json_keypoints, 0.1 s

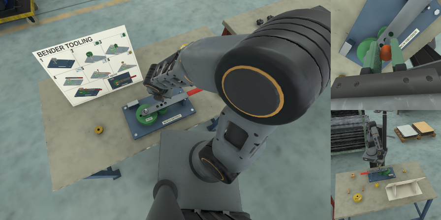R 332 197 1026, 28 -7 -96, -22 -98 1, 20. Base. Head 3 66. Camera -1 170 1591, 41 2 -91, 5 -100 0
{"arm": {"points": [297.8, 206.2, 1141.2, 336.0, 216.8, 1026.1, 327.1, 177.6, 1026.6]}, "base": [0.0, 0.0, 0.000], "head": [0.049, 1.151]}

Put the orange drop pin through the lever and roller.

{"arm": {"points": [292.2, 212.4, 1133.5, 327.2, 214.7, 1018.2, 323.2, 195.1, 1018.4]}, "base": [-0.1, 0.0, 0.000]}
